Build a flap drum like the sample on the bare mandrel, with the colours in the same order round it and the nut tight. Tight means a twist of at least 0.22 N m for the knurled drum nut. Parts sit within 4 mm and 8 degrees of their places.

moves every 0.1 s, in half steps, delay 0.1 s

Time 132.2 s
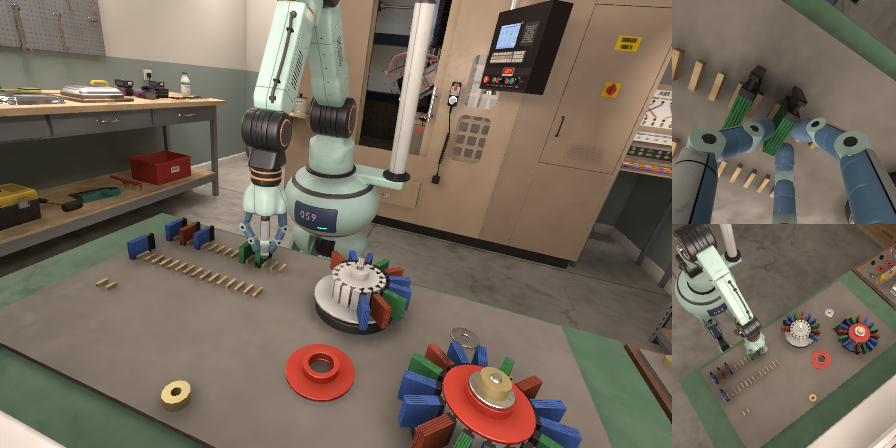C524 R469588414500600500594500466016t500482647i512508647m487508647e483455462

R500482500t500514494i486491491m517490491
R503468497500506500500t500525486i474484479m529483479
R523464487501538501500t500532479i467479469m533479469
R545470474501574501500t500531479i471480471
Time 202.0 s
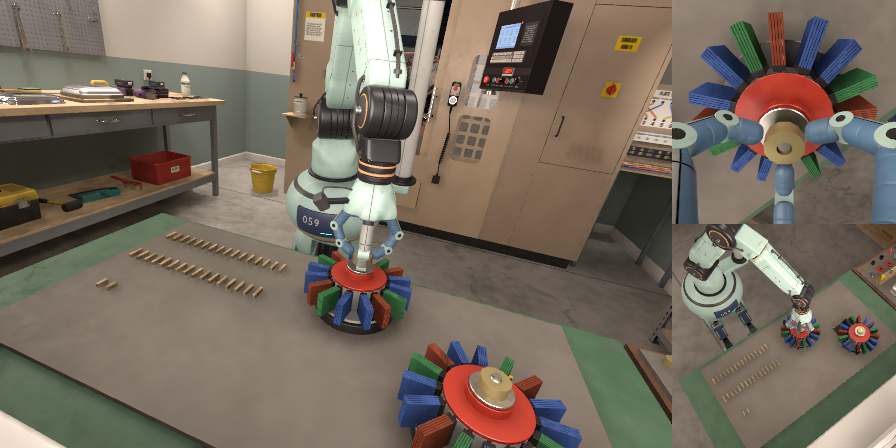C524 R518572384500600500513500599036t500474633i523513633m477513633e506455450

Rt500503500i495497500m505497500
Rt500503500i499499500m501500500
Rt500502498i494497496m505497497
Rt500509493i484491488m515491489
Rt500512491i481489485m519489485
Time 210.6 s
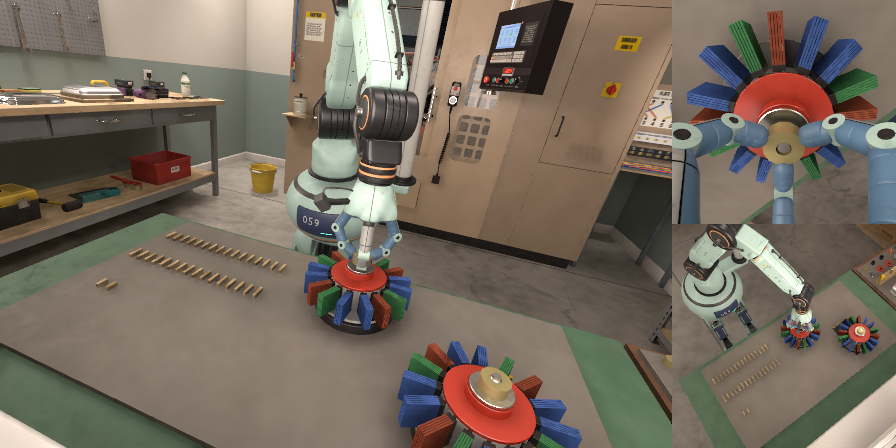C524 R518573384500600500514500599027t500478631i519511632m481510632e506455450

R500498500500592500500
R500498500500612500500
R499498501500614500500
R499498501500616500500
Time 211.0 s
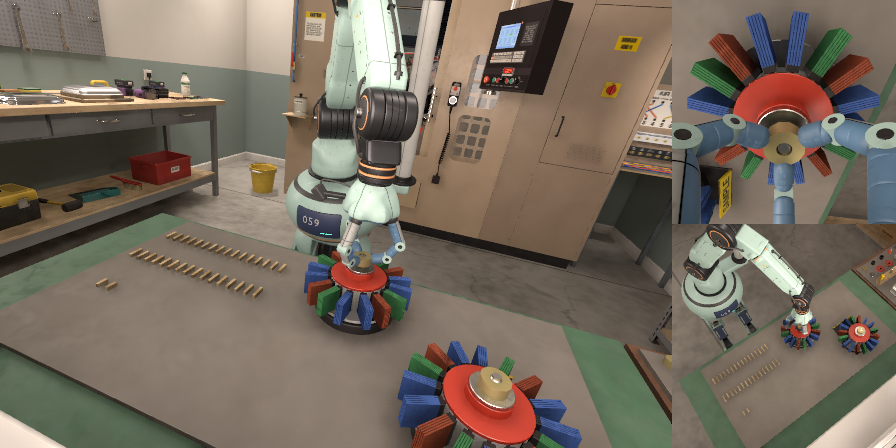C524 R518573384500600500579500561027t500478631i519511632m482511632e506455450

R500500500500614500500
R500498500501616501500
R500498500501616501500
R500500500500616500500
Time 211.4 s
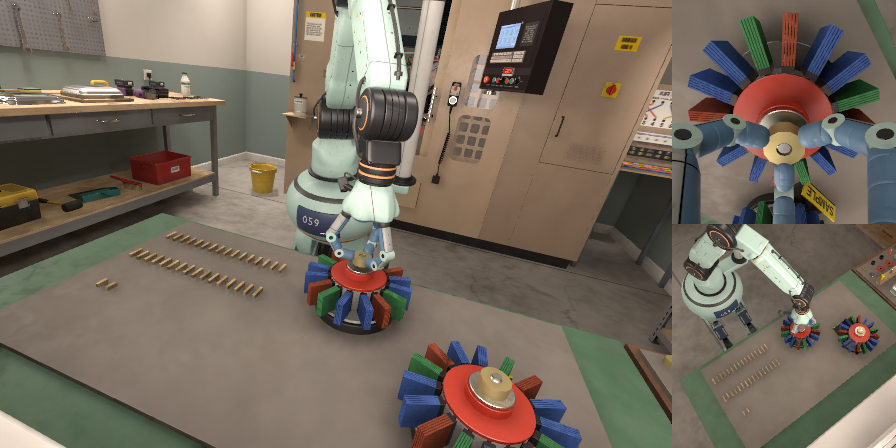C524 R518573384500600500600500491027t500478631i519510632m482511632e506455449

R499498501500616500500
R500498500500616500500
R500498500500616500500
R500498500500616500500
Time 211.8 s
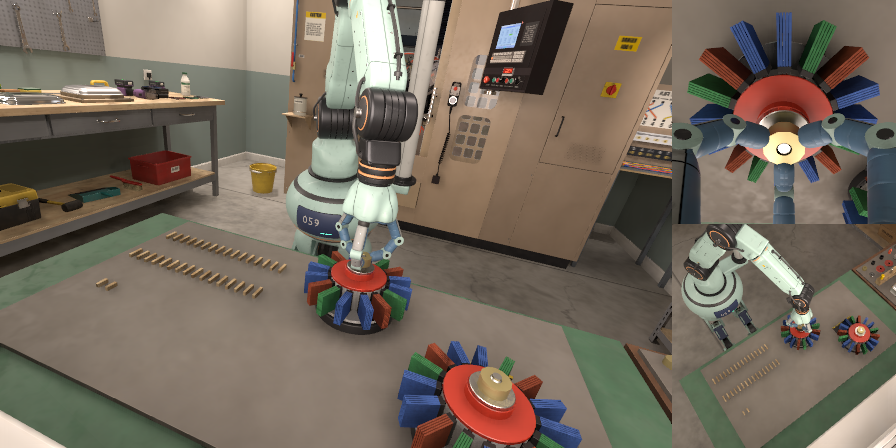C524 R518573384500600500558500419027t500478631i519510632m482511632e506455449

R500498500500616500500
R500498500501616501500
R500500500501618501500
R500500500499614501500
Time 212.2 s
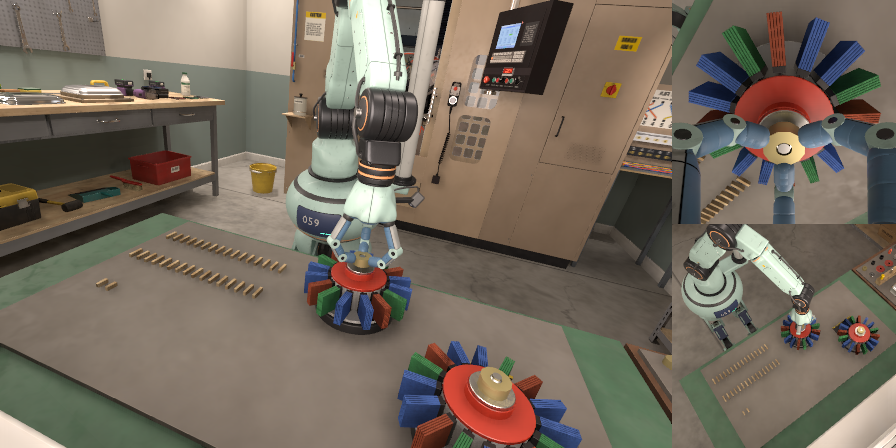C524 R518573384500600500475500403027t500478631i519510632m482511632e506455449

R500498500499614501500
R500498500500616500500
R500500500500614500500
R500498500501614501500
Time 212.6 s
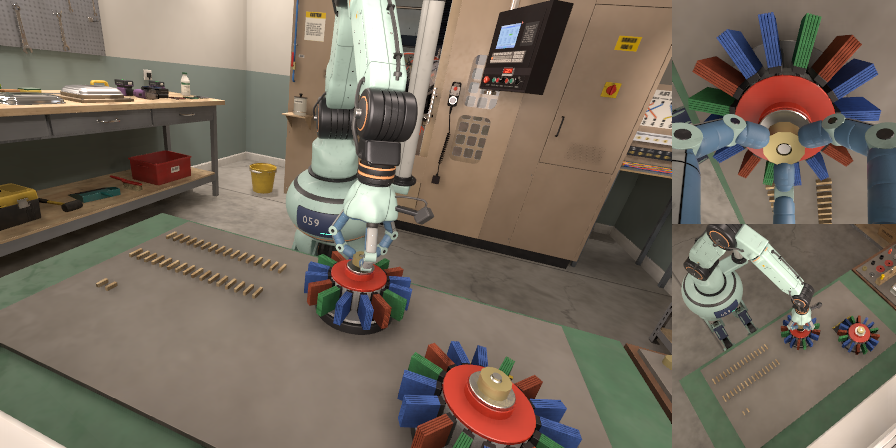C524 R518573384500600500406500466027t500478631i519510632m482511632e506455449

R500498500501616501500
R500498500500616500500
R500498500499610501500t500513492i481491487m518489487
R500498500501578501500t500504497i493496496m507496496
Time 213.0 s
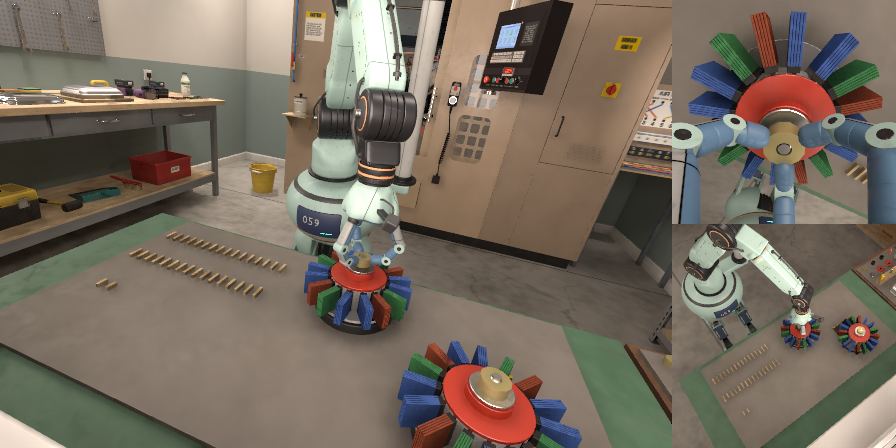C524 R518573384500600500408501540027t500478631i519510632m482511632e506455449

R500498500501544501500t500499500i501500500m499500500
R500500500500520500500t500497500i503501500m497502500
R500500500t500495500i504503500m496502500
hold
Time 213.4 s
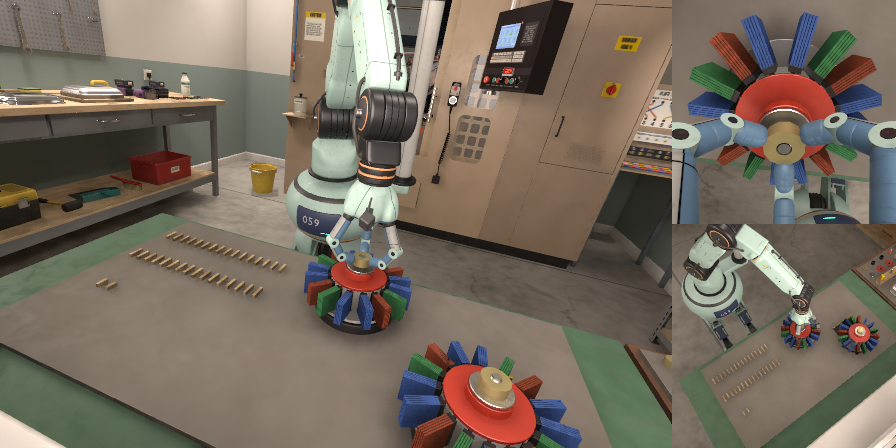C524 R518573384500600500424500565032t500476632i521511632m480512632e506455449

Rm497501500
R500500500500492500500m498501500
R500500500500452500500t500499501
R500500500500408500500
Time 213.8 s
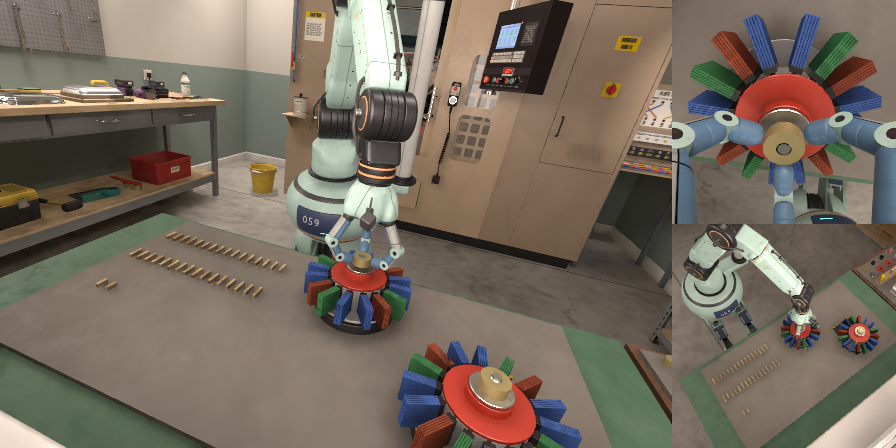C524 R518573384500600500419500559038t500473631i523513632m476513632e506455449

R500500500500390500500
R500500500500386500500
R500500500501384499500
R500500500501384499500
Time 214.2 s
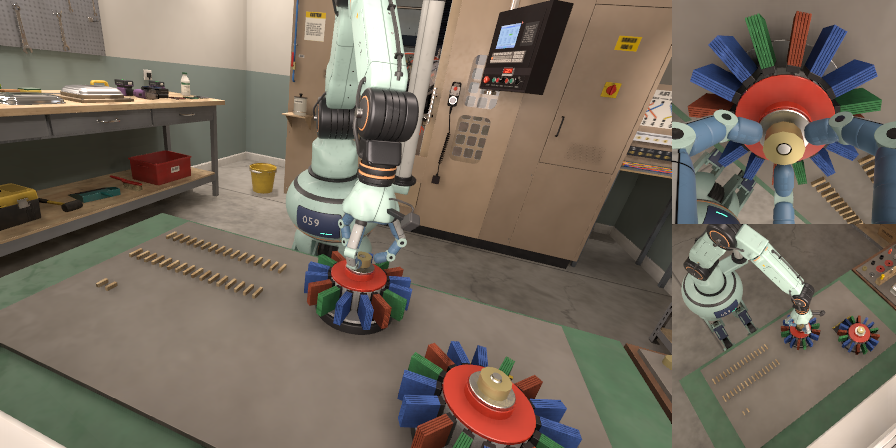C524 R519573384500600500404500470039t500472632i524513632m476514632e506455449

R500500500499386499500
R500500500499384499500
R499500501500386500500
R500500500500386500500
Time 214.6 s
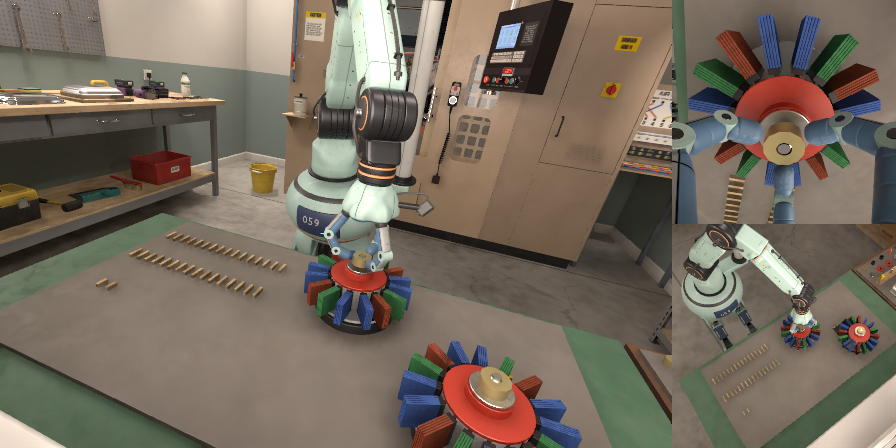C524 R518573384500600500450500413039t500472632i524513632m476514632e506455450

R500500500501384499500
R500500500501386499500
R500500500500386500500
R500500500500384500500
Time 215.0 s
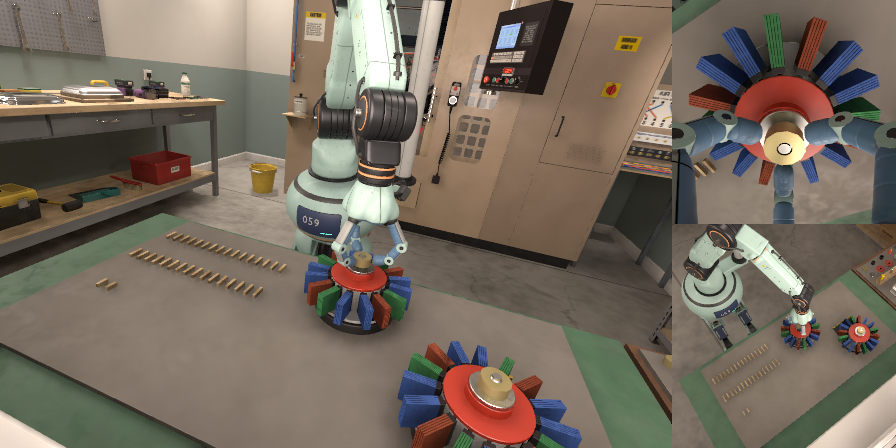C524 R518573384500600500543500410039t500472632i524513632m476514632e506455449

R500500500500384500500
R500500500499384499500
R500500500499384499500
R500500500500384500500
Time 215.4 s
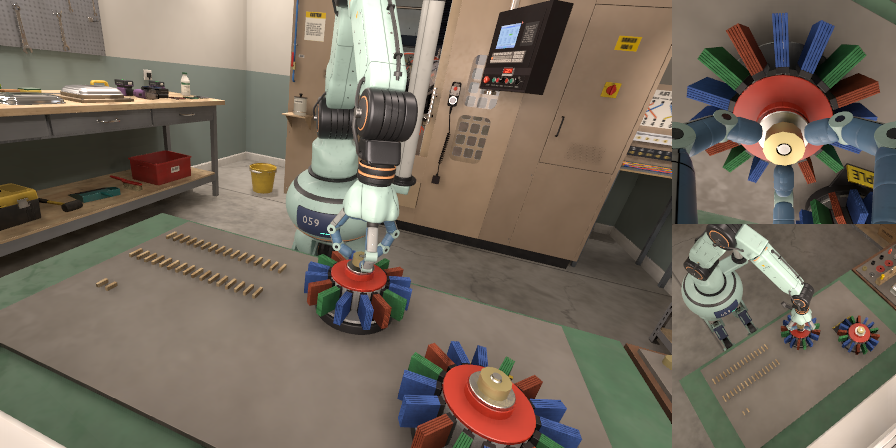C524 R518573384500600500593500464039t500472632i524513632m476514632e506455450

R500500500500386500500
R500500500500384500500
R500500500500386500500
R500500500500386500500
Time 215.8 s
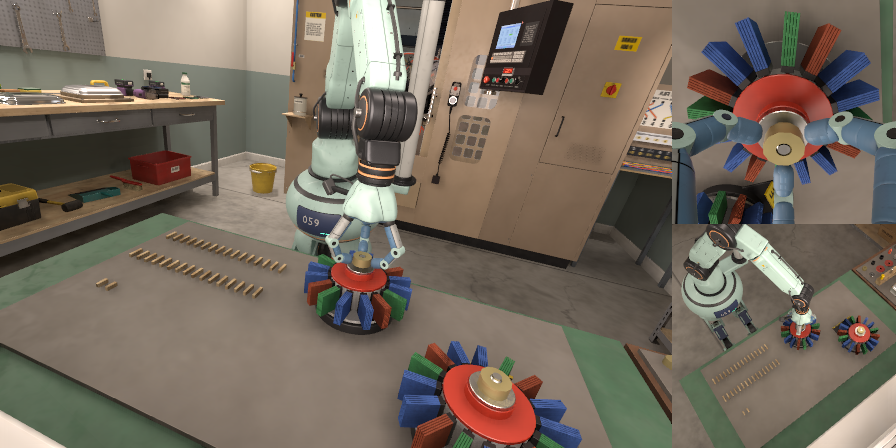C524 R518573384500600500588500547039t500472632i524513632m476514632e506455450

R500500500500382500500
R500500500500390500500t500506500i496498500m504498500
R500500500500420500500
R500500500500456500500m504498500
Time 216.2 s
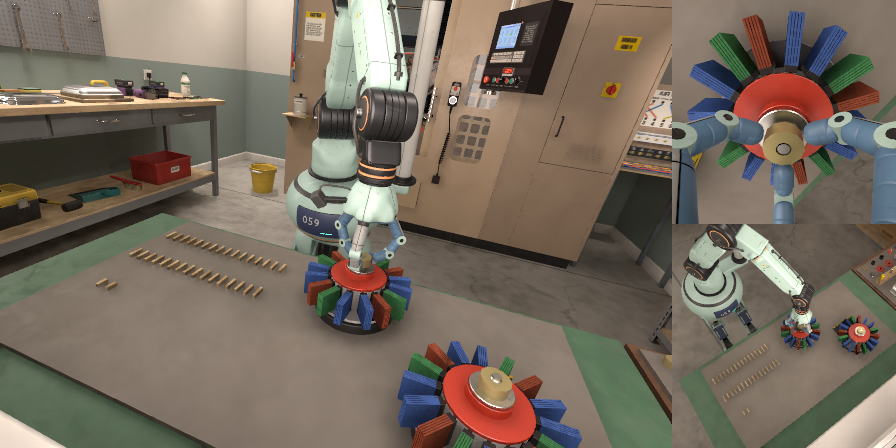C524 R518573384500600500526500597035t500475632i522513632m477513632e506455449

R500500500500482500500t500500501i496498500m504498500
Rt500498500i499499500m502499500
Rt500505496i491495495m509495494
Rt500514491i482490487m518490486
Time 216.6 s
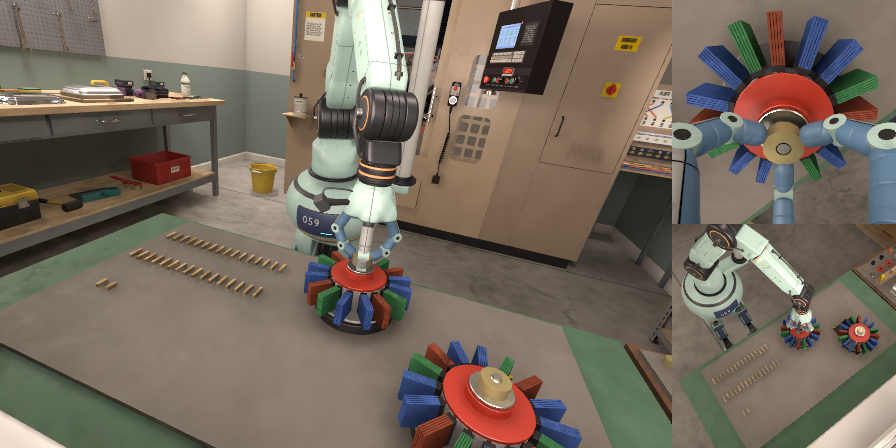C524 R518573384500600500513500599031t500476633i520511633m480511633e506455449

R499500499500508500500t500519488i476486480m524487480
R499498499500548500500t500517489
R500498500500590500500
R500498500500612500500
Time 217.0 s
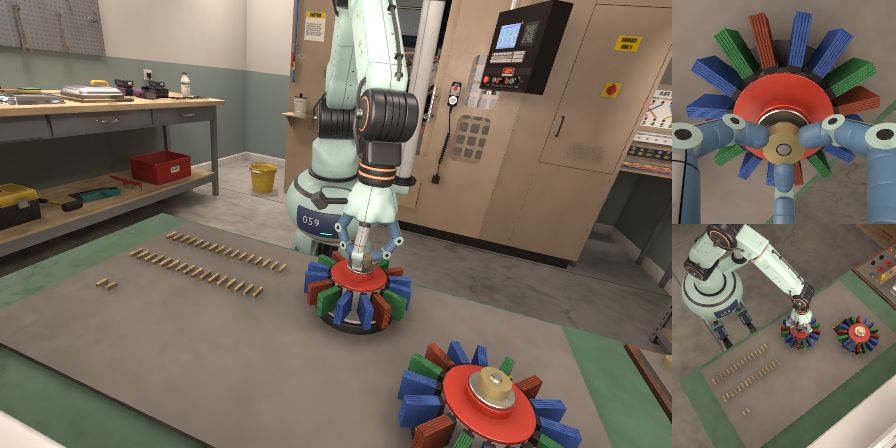C524 R518573384500600500537500593027t500478631i519511631m482511631e506455449

R500498500500616500500
R500498500500616500500
R500498500500616500500
R500498500500618500500
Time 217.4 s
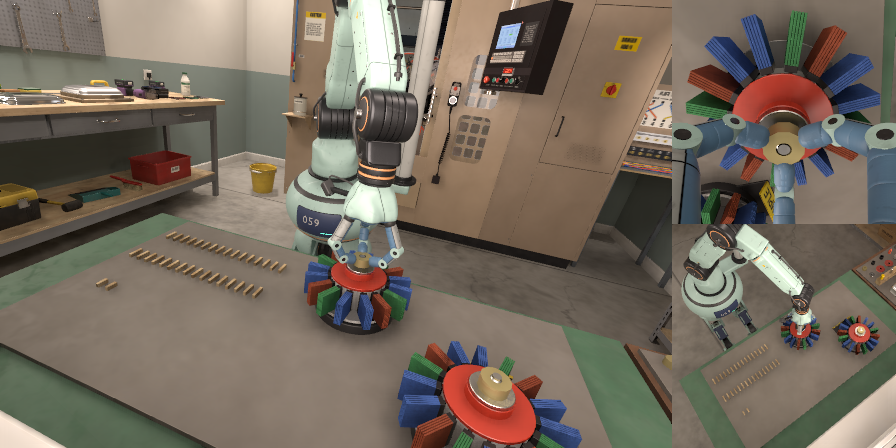C524 R519573384500600500594500534027t500478631i519511631m482511631e506455449

R500498500500616500500
R500498500500616500500
R499498501500616500500
R499498501500614500500
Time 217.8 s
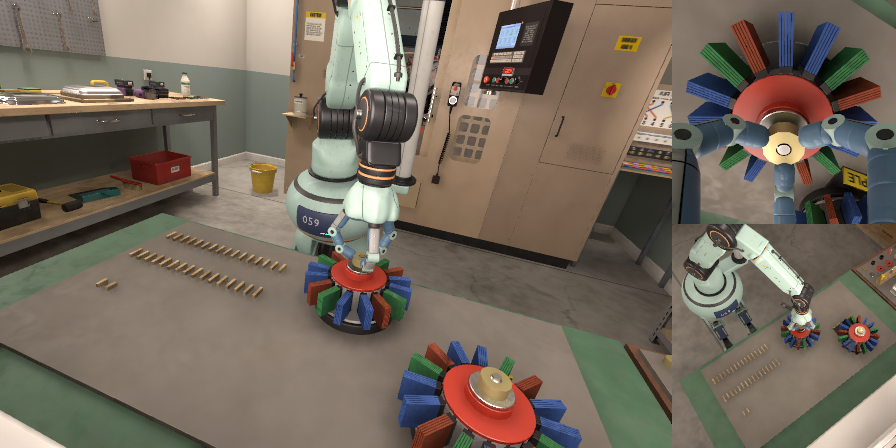C524 R518573384500600500581500441027t500478632i519511631m482511631e506455449

R500498500500616500500
R500498500500616500500
R500498500500616500500
R500498500500616500500
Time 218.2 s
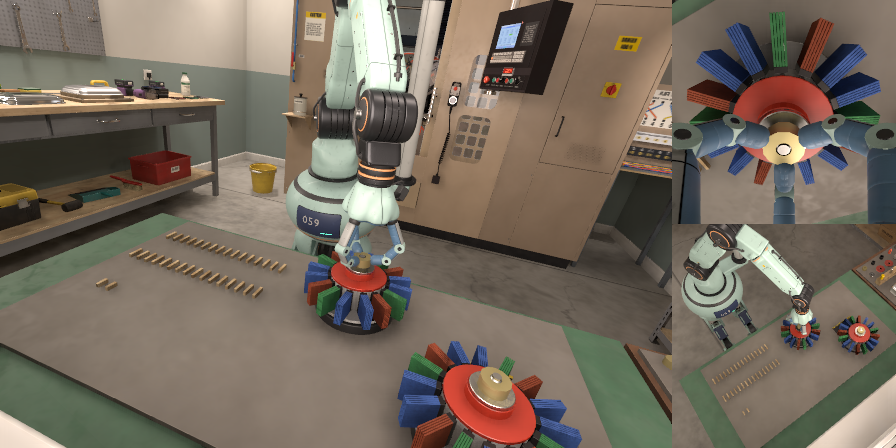C524 R518573384500600500519500402027t500478632i519511631m482511631e506455449

R500498500500616500500
R500498500501614501500
R500498500501616501500
R500500500500616500500
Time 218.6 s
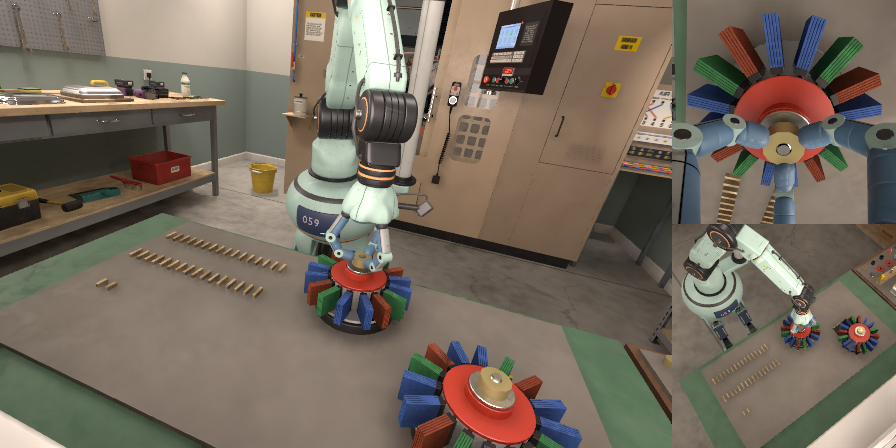C524 R518574384500600500437500422027t500478632i519511631m482511631e506455449

R500500500499616501500
R500498500500614503500
R500498500501614501500
R500498500500614500500
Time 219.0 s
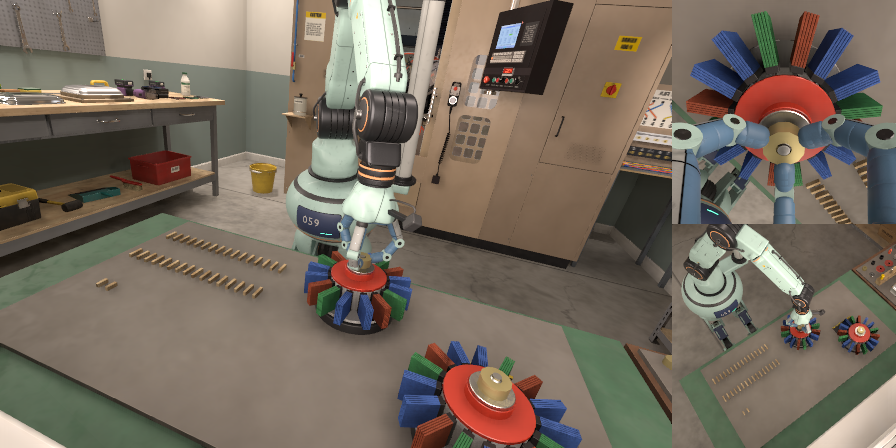C524 R518574384500600500400500497027t500478632i519511631m482511632e506455449

R500498500500610500500t500513492i481490486m518489487
R500498500500578500500t500504497i493496496m507496496
R500500500501544501500t500499500i501500500m499500500
R500500500501518501500t500497500i503501500m497502500
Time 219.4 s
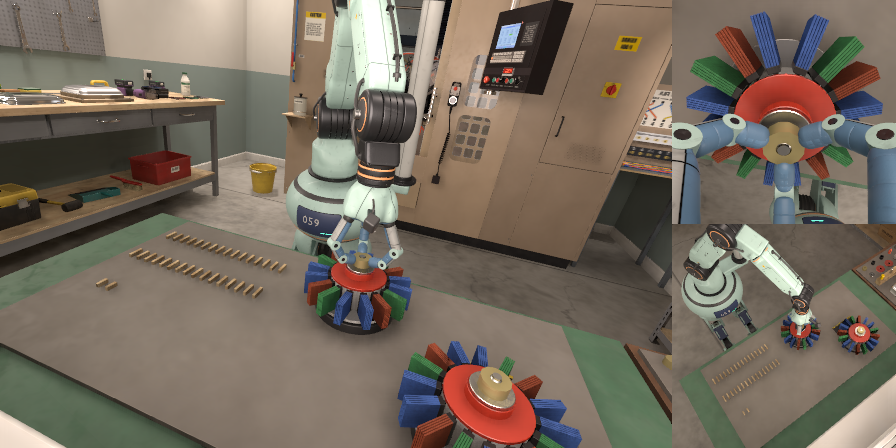C524 R518574384500600500420500561027t500478632i519511632m481511632e506455449

R500500500500506500500t500495500i504503500m496503500
R500500500m497502500
hold
R500500500500492500500m498500500
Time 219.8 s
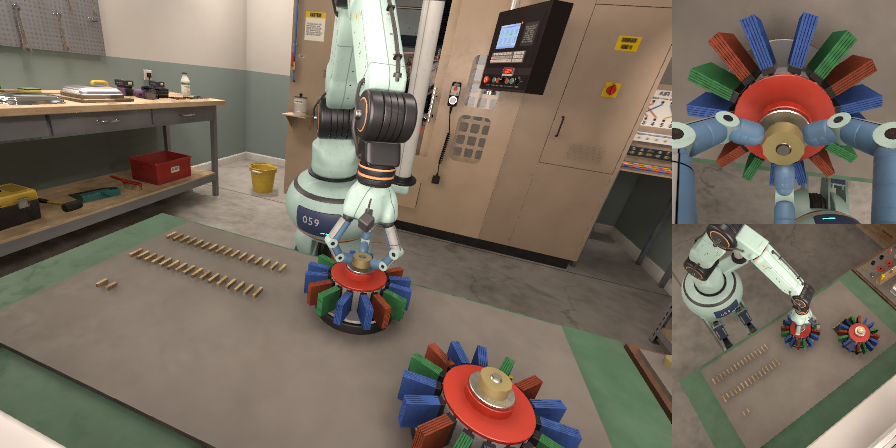C524 R518574384500600500424500565037t500473632i523513632m477514632e506455449

R500500500500452500500t500499501i501501501
R500500500500408500500
R500500500500390500500
R500500500500384500500i501500500
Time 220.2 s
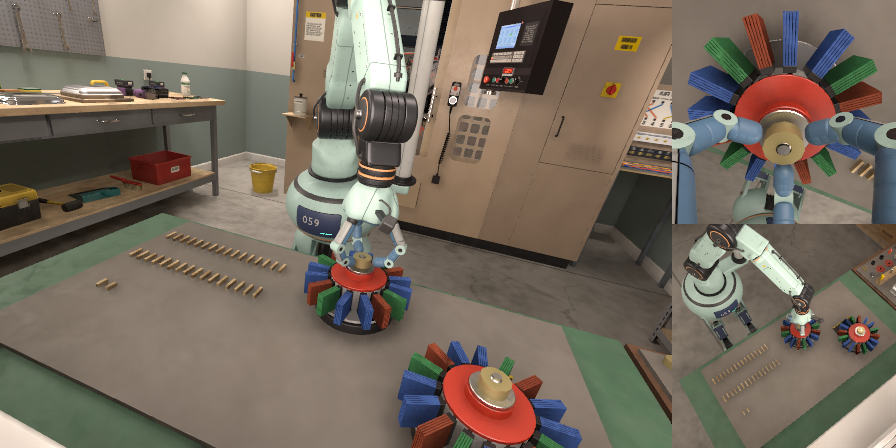C524 R518573384500600500401500513039t500472633i523514633m476513632e506455449

R500500500501386499500m500501501
R500500500501384499500
R500500500499384499500
R500500500499386499500
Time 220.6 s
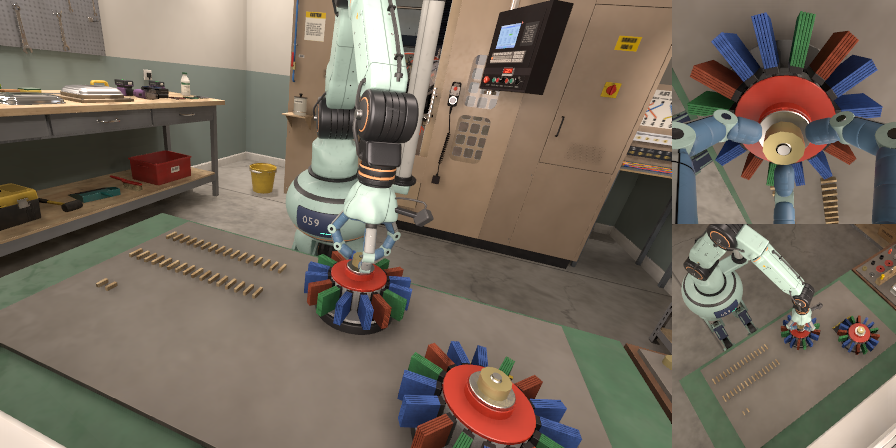C524 R518574384500600500425500433040t500472633i524514632m476514633e506455449

R500500500500386500500
R500500500501384499500
R500500500501384499500
R500500500500386500500
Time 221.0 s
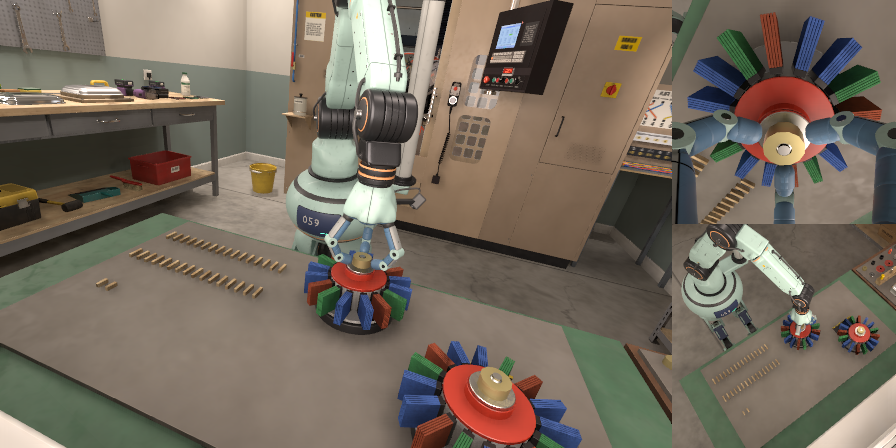C524 R518573384500600500491500400040t500472633i524514632m476514633e506455449

R500500500500384500500
R500500500500386500500
R500500500500386500500
R500500500501386499500
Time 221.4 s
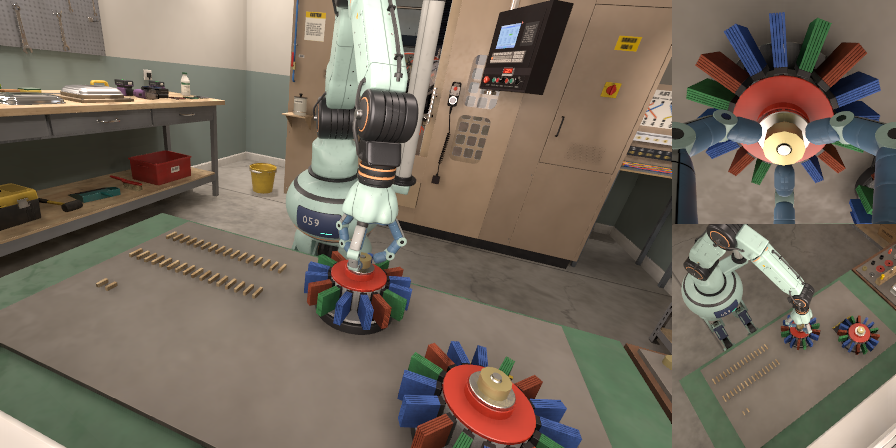C524 R518573384500600500577500436040t500472633i524514632m476514633e506455449

R500500500501384499500
R500500500499384499500
R500500500499384499500
R500500500500384500500
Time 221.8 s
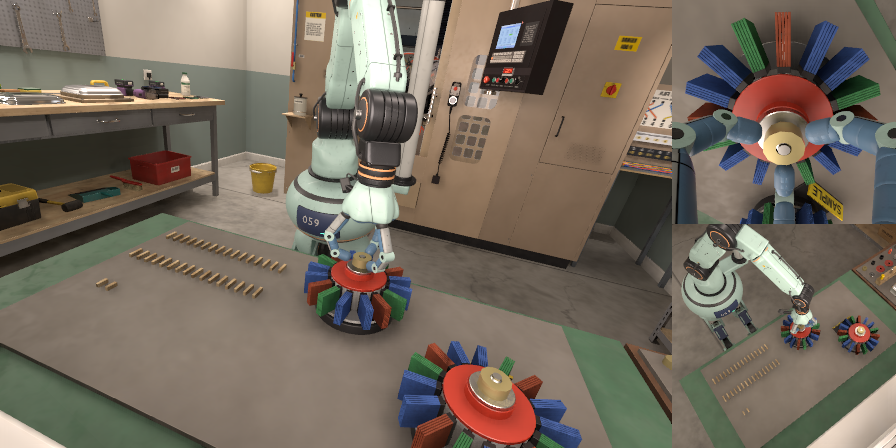C524 R518573384500600500600500507040t500472633i524514632m476514633e506455449

R500500500500386500500
R500500500500384500500
R500500500500386500500
R500500500500390500500t500506500i496498500m504497500
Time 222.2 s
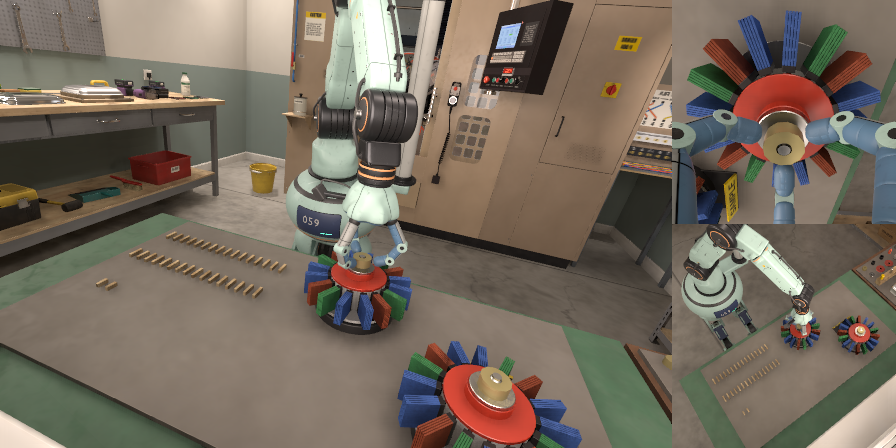C524 R518573384500600500560500580040t500472633i524514632m476514633e506455449

R500500500500422500500
R500500500500456500500i496498500m505497500
R500500500500480500500t500503500i496498500m505497500
Rt500498500i496497500m502499500
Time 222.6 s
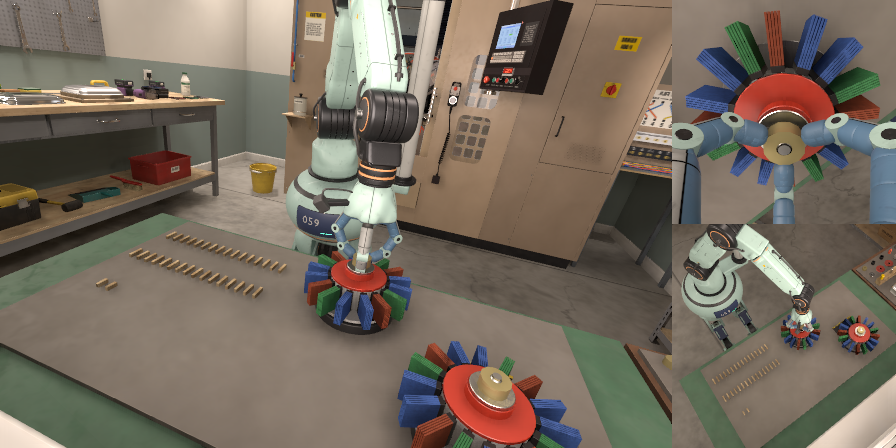C524 R518573384499600500514500599031t500477633i521512633m480512633e506455449

Rt500501498i496497498m505497497
Rt500509494i486492490m515492489
R499500499500508500500t500514491i482490486m519489485
R499500499500548500500t500512493m518490487
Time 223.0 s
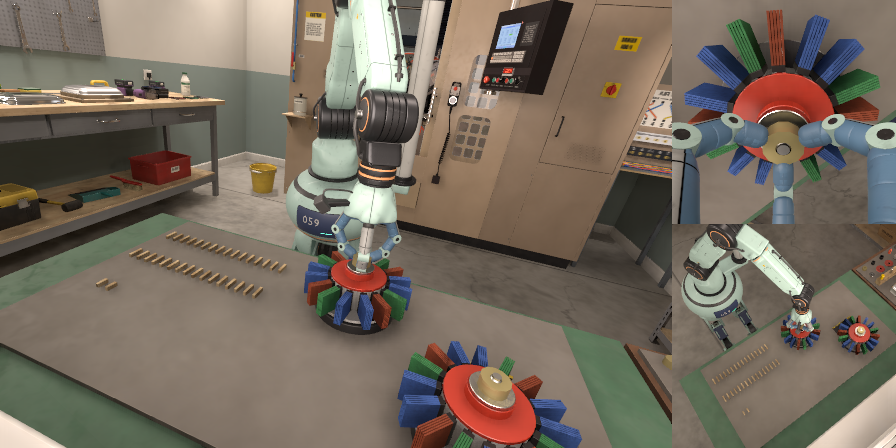C524 R519574384499600500513500599027t500478631i519511632m481510632e506455449

R500498500500592500500t500512493m519489486
R500498500500612500500t500514492i480489485m521488484
R500498500500616500500t500516490i478488482m523487481
R500498500500616500500t500517489i477487481m523486480
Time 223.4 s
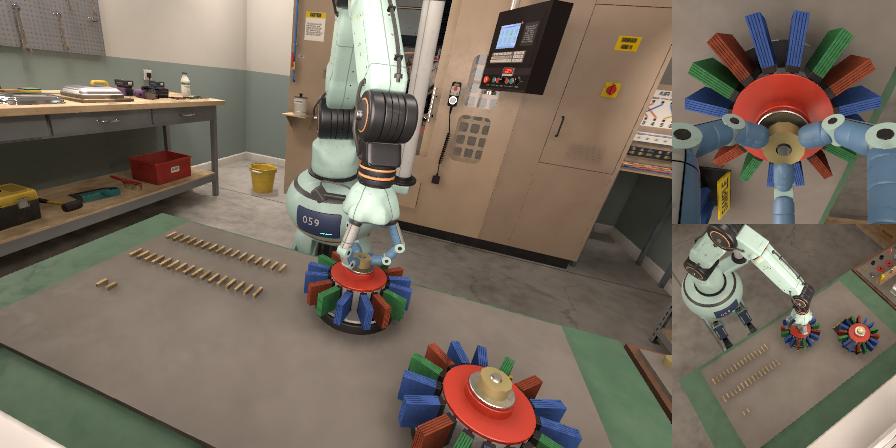C524 R519574384500600500572500569027t500478631i519511632m482511632e506455449

R499498501500616500500
R499498501500616500500
R499498501501614501500
R500498500501614501500
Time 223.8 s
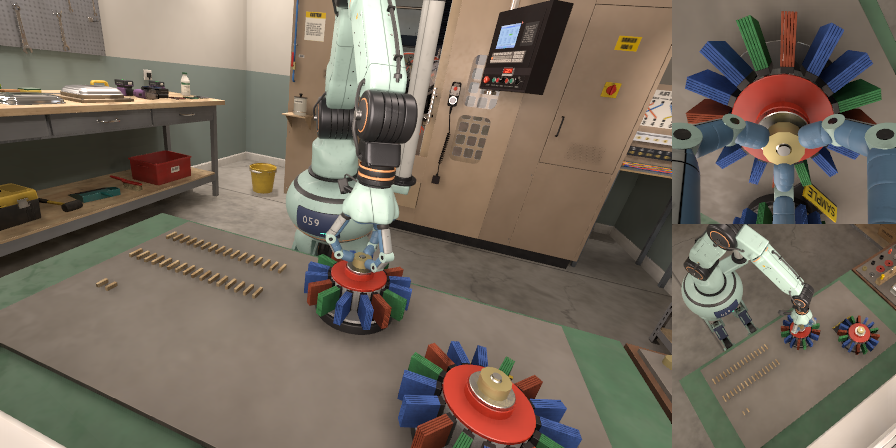C524 R519574384500600500600500490027t500478631i519511632m482511632e506455449

R500498500500616500500
R499498501500616500500
R499498501500616500500
R500498500500616500500
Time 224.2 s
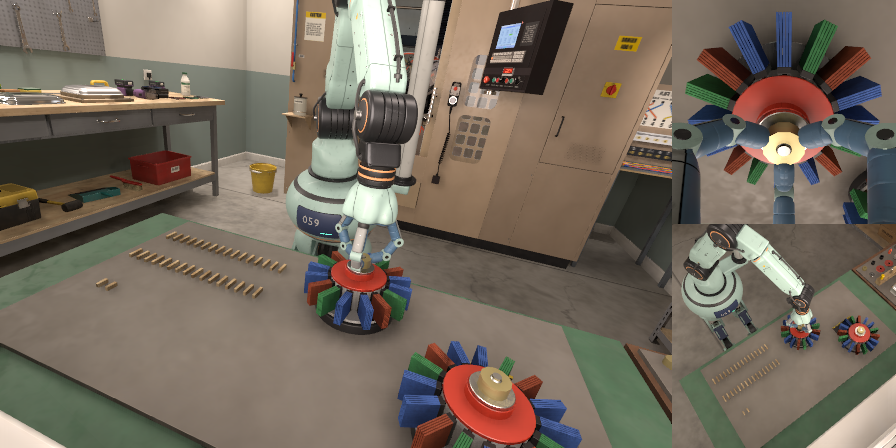C524 R518574384500600500558500418027t500478631i519511632m482511632e506455449

R500498500500616500500
R500498500500616500500
R500498500500616500500
R500498500501616501500
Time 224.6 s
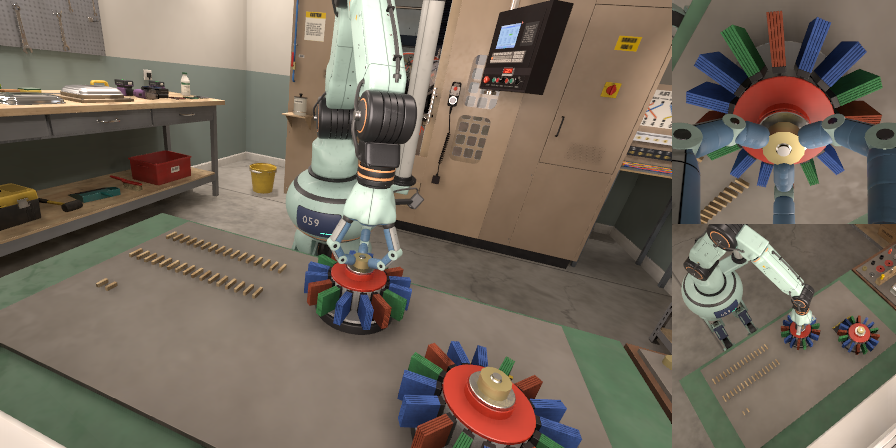C524 R518574384500600500475500403027t500478631i519511632m482511632e506455449

R500498500501614501500
R500498500499614501500
R500498500499618501500
R500498500501614501500
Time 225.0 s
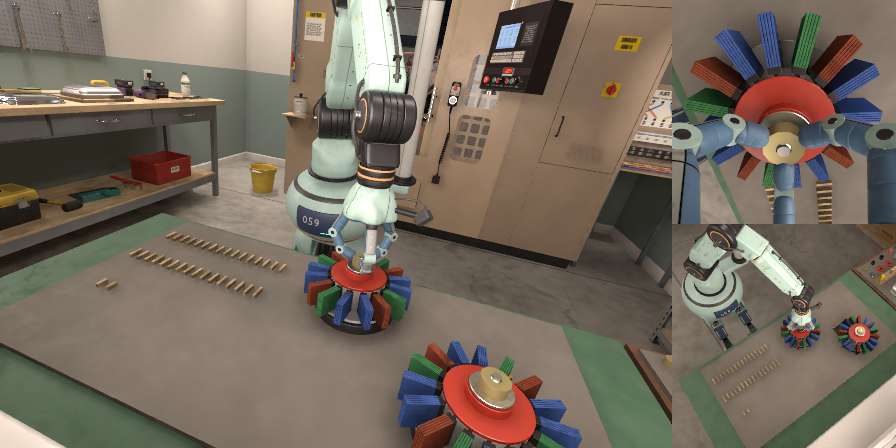C524 R518574384500600500410500455027t500478631i519511632m482511632e506455449

R500498500501616501500
R500498500500618500500
R500498500499612501500t500513493i482489487m519488486
R500498500501576501500t500504498i493496496m507496496
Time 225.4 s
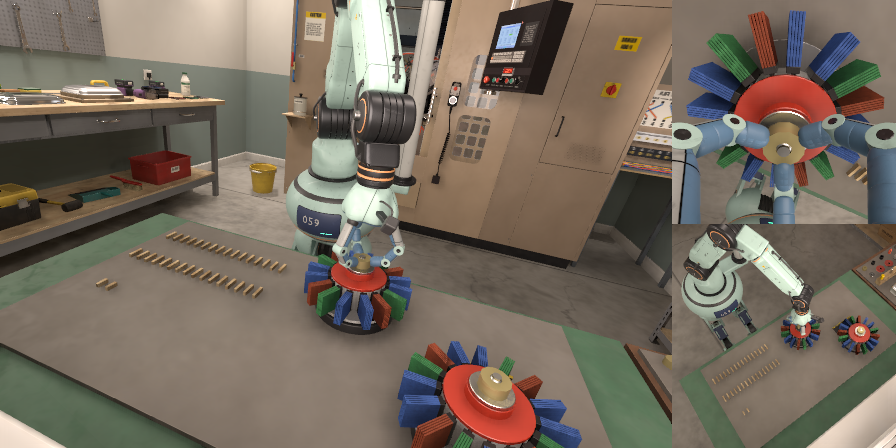C524 R518574384501600500408501540027t500478632i519511632m482510632e506455449

R500498500501542501500t500499500i501500500m499500500
R500500500500520500500t500497500i502502500m497502500
R500500500t500495500i504503500m496502500
Rt500495500i504503500m495503499
